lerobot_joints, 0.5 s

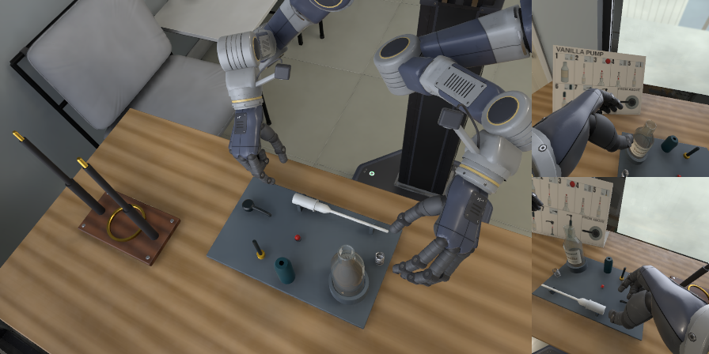R joints 84 44 -71 126 61 -84 31, 406 -216 139, -1 42 -91, 100 0 -1, 25, tips 15 19 124, 16 73 125, 6 43 74, -10 40 66, -21 39 59. L joints -74 63 80 125 -21 -78 -1, 500 64 211, 37 -62 -69, -90 -42 -10, 57, tips 16 -16 125, 21 -86 126, 4 -89 125, -12 -93 122, -27 -93 108. Torso joints 552. Base. Camera 773 108 842, -40 -39 -83, -46 87 -19
{"right_j1.pos": 84.1, "right_j2.pos": 43.8, "right_j3.pos": -70.7, "right_j4.pos": 125.8, "right_j5.pos": 60.7, "right_j6.pos": -84.5, "right_j7.pos": 31.2, "right_grip.pos": 26, "right_thumb_x.pos": 15.2, "right_thumb_y.pos": 18.9, "right_thumb_z.pos": 124.5, "right_index_x.pos": 15.5, "right_index_y.pos": 73.4, "right_index_z.pos": 125.2, "right_middle_x.pos": 6.0, "right_middle_y.pos": 43.4, "right_middle_z.pos": 74.0, "right_ring_x.pos": -9.7, "right_ring_y.pos": 39.9, "right_ring_z.pos": 66.2, "right_little_x.pos": -20.9, "right_little_y.pos": 38.6, "right_little_z.pos": 59.3, "left_j1.pos": -74.1, "left_j2.pos": 63.4, "left_j3.pos": 80.5, "left_j4.pos": 124.7, "left_j5.pos": -20.9, "left_j6.pos": -78.2, "left_j7.pos": -0.9, "left_grip.pos": 59, "left_thumb_x.pos": 15.7, "left_thumb_y.pos": -15.5, "left_thumb_z.pos": 125.0, "left_index_x.pos": 21.0, "left_index_y.pos": -85.9, "left_index_z.pos": 126.3, "left_middle_x.pos": 4.1, "left_middle_y.pos": -89.1, "left_middle_z.pos": 125.3, "left_ring_x.pos": -12.5, "left_ring_y.pos": -93.3, "left_ring_z.pos": 121.6, "left_little_x.pos": -27.3, "left_little_y.pos": -92.7, "left_little_z.pos": 107.9, "t1.pos": 551.5, "forward.pos": 0.0, "left.pos": 0.0, "turn_left.pos": 0.0}

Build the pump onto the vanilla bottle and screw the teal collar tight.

{"right_j1.pos": 91.5, "right_j2.pos": 31.7, "right_j3.pos": -84.7, "right_j4.pos": 125.4, "right_j5.pos": 49.5, "right_j6.pos": -78.8, "right_j7.pos": 26.8, "right_grip.pos": 22, "right_thumb_x.pos": 14.8, "right_thumb_y.pos": 21.1, "right_thumb_z.pos": 124.2, "right_index_x.pos": 14.6, "right_index_y.pos": 72.4, "right_index_z.pos": 125.6, "right_middle_x.pos": 6.1, "right_middle_y.pos": 43.3, "right_middle_z.pos": 74.2, "right_ring_x.pos": -9.7, "right_ring_y.pos": 40.6, "right_ring_z.pos": 66.1, "right_little_x.pos": -21.1, "right_little_y.pos": 39.5, "right_little_z.pos": 59.3, "left_j1.pos": -85.0, "left_j2.pos": 57.2, "left_j3.pos": 103.9, "left_j4.pos": 127.5, "left_j5.pos": 3.6, "left_j6.pos": -68.1, "left_j7.pos": 2.4, "left_grip.pos": 79, "left_thumb_x.pos": 15.2, "left_thumb_y.pos": -1.3, "left_thumb_z.pos": 124.0, "left_index_x.pos": 21.0, "left_index_y.pos": -92.2, "left_index_z.pos": 124.9, "left_middle_x.pos": 4.1, "left_middle_y.pos": -92.7, "left_middle_z.pos": 125.3, "left_ring_x.pos": -12.5, "left_ring_y.pos": -93.1, "left_ring_z.pos": 121.6, "left_little_x.pos": -27.2, "left_little_y.pos": -93.8, "left_little_z.pos": 107.3, "t1.pos": 551.3, "forward.pos": 0.0, "left.pos": 0.0, "turn_left.pos": 0.0}
